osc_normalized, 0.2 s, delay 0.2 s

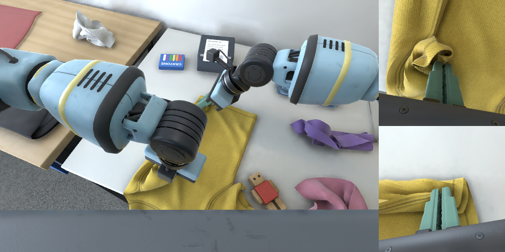R 555 -42 805, 18 52 -83, 91 -40 -6, 3. L 341 39 809, 4 12 -99, -42 -90 -13, 2. Base. Head 0 58. Camera 197 0 1251, 52 0 -85, 0 -100 0

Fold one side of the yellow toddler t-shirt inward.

[0.006, 0.000, 0.003, 0.000, 0.000, 0.000, 0.96, -0.007, -0.016, -0.002, 0.040, -0.014, 0.000, 0.98, 0.000, 0.000, 0.000, 0.000, 0.000]
